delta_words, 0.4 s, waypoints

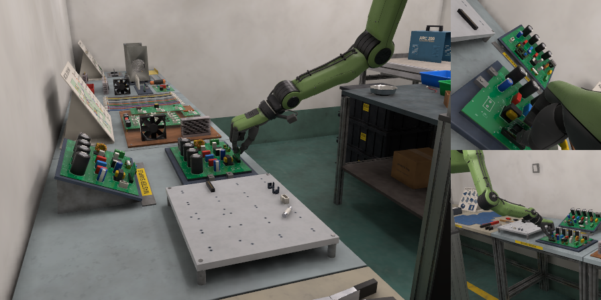R 32 404 1166, -26 95 20, -94 -20 -26, 0, tips 16 40 124, 16 54 125, 6 45 63, -10 43 56. Base. Camera 414, -1 33 94, 100 2 0

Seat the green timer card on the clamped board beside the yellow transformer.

R left 2 down 2 away 1 tipaway 0t503529485i507471483m500500500r500500500 B500500500
